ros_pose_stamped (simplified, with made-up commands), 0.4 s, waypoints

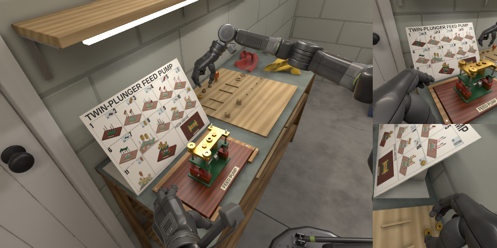R 623 -465 112, 0 1 -100, 87 49 0, 34, tips 15 22 124, 24 72 125, 7 72 126, -10 40 66, -21 39 59. L 519 137 152, -13 -60 -79, -89 43 -18, 96, tips 15 12 123, 21 -106 124, 4 -106 125, -13 -107 122, -28 -104 102. Base. Camera 426 362 610, 26 -71 -65, -96 -28 -8
right_pose: {position: {x: 0.6230, y: -0.4647, z: 0.1115}, orientation: {x: -0.504, y: -0.864, z: -0.004, w: 0.004}}
right_gripper: {position: 0.0342}
right_thumb: {thumb_x: 0.0145, thumb_y: 0.0225, thumb_z: 0.1242}
right_index: {index_x: 0.0242, index_y: 0.0715, index_z: 0.1254}
right_middle: {middle_x: 0.0068, middle_y: 0.0718, middle_z: 0.1258}
right_ring: {ring_x: -0.0096, ring_y: 0.0398, ring_z: 0.0662}
right_little: {little_x: -0.0213, little_y: 0.0389, little_z: 0.0592}
left_pose: {position: {x: 0.5193, y: 0.1372, z: 0.1522}, orientation: {x: 0.478, y: -0.816, z: 0.239, w: 0.220}}
left_gripper: {position: 0.0960}
left_thumb: {thumb_x: 0.0151, thumb_y: 0.0120, thumb_z: 0.1231}
left_index: {index_x: 0.0211, index_y: -0.1057, index_z: 0.1242}
left_middle: {middle_x: 0.0040, middle_y: -0.1062, middle_z: 0.1253}
left_ring: {ring_x: -0.0125, ring_y: -0.1069, ring_z: 0.1215}
left_little: {little_x: -0.0281, little_y: -0.1044, little_z: 0.1022}
base: {forward: 0.0000, left: 0.0000, turn_left: 0.000}

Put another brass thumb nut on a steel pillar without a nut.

right_pose: {position: {x: 0.6482, y: -0.4923, z: 0.0626}, orientation: {x: -0.502, y: -0.865, z: 0.001, w: 0.001}}
right_gripper: {position: 0.0344}
right_thumb: {thumb_x: 0.0138, thumb_y: 0.0221, thumb_z: 0.1241}
right_middle: {middle_x: 0.0068, middle_y: 0.0717, middle_z: 0.1258}
right_ring: {ring_x: -0.0096, ring_y: 0.0398, ring_z: 0.0663}
right_little: {little_x: -0.0211, little_y: 0.0389, little_z: 0.0593}
left_pose: {position: {x: 0.5193, y: 0.1374, z: 0.1521}, orientation: {x: 0.478, y: -0.816, z: 0.240, w: 0.220}}
base: {forward: 0.0001, left: 0.0001, turn_left: 0.000}
